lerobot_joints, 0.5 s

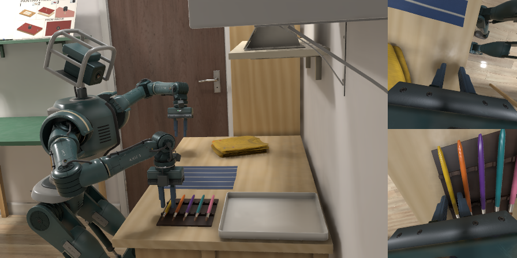R joints 65 63 -58 107 82 -102 -50, 433 -323 31, 0 0 -100, 100 0 0, 23. L joints 127 75 -115 122 -66 83 -45, 356 271 109, -1 -26 -96, -100 0 1, 30. Torso joints 259. Base. Camera 775 -1588 591, -18 95 -24, 98 17 -6
{"right_j1.pos": 64.6, "right_j2.pos": 63.2, "right_j3.pos": -57.5, "right_j4.pos": 107.4, "right_j5.pos": 81.9, "right_j6.pos": -102.0, "right_j7.pos": -50.1, "right_grip.pos": 21, "left_j1.pos": 126.7, "left_j2.pos": 75.4, "left_j3.pos": -115.5, "left_j4.pos": 122.0, "left_j5.pos": -66.1, "left_j6.pos": 83.3, "left_j7.pos": -45.1, "left_grip.pos": 27, "t1.pos": 259.2, "forward.pos": 0.0, "left.pos": 0.0, "turn_left.pos": 0.0}

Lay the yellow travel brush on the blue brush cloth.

{"right_j1.pos": 64.0, "right_j2.pos": 63.1, "right_j3.pos": -57.8, "right_j4.pos": 107.3, "right_j5.pos": 81.3, "right_j6.pos": -101.3, "right_j7.pos": -50.2, "right_grip.pos": 6, "left_j1.pos": 126.7, "left_j2.pos": 75.3, "left_j3.pos": -115.5, "left_j4.pos": 122.0, "left_j5.pos": -66.1, "left_j6.pos": 83.3, "left_j7.pos": -45.2, "left_grip.pos": 27, "t1.pos": 259.2, "forward.pos": 0.1, "left.pos": 0.0, "turn_left.pos": 0.0}
